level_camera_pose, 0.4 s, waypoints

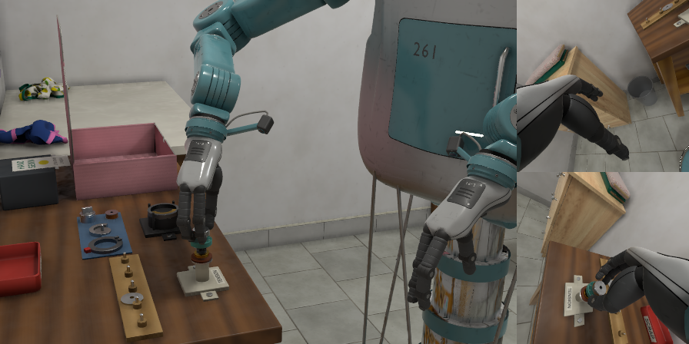R -86 410 914, 1 100 1, -32 1 -95, 32, tips 15 23 124, 24 70 126, 6 70 125. L 241 406 742, 0 100 0, 75 0 66, 96, tips 15 12 123, 21 -106 124, 4 -106 125. Camera 1306, 0 33 94, 100 0 0
R479603479501600501468501405032t500500500i500500500m500500500 L560602436500600500575500566096t500500500i500500500m500500500

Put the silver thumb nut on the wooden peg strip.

R478602478500600500405500469025t500505500i500495500m500497501
